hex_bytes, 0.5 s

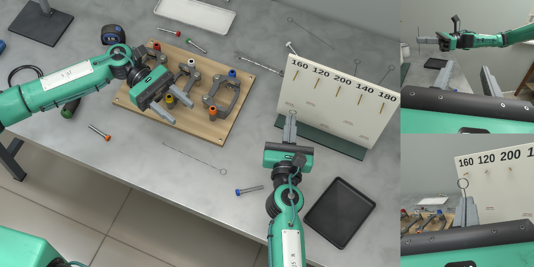R 193 1111 602, 14 1 99, 99 0 -14, 1. L -70 1088 620, 72 0 -69, -69 -1 -72, 50. Camera 2126, -2 89 46, 100 2 0

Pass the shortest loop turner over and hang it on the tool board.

7829DA9A547F7FE7FAF6E8008008018008008008AC
